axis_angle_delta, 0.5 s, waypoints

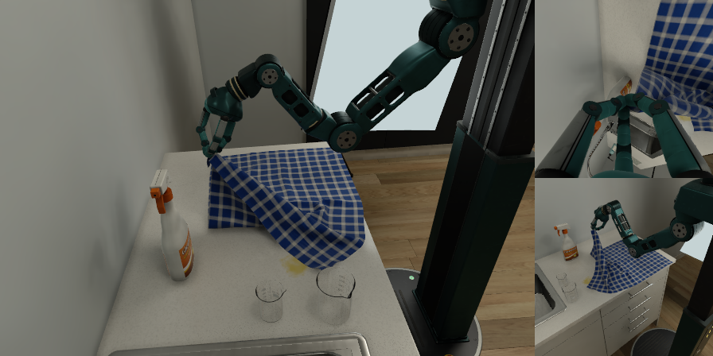R 676 96 220, 42 33 -84, -88 37 -30, 0, tips 0 -3 152, 8 4 153, -8 4 153. Camera 548 928 688, -1 -83 -56, -100 5 -5

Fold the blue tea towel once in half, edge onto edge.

position: 1.4 -11.3 -2.1; rotation: 0.77 0.30 -0.57 12.7; gripper: 3.6; thumb: 0.0 2.6 -1.8; index: -3.3 -1.9 -2.7; middle: 3.3 -1.9 -2.7
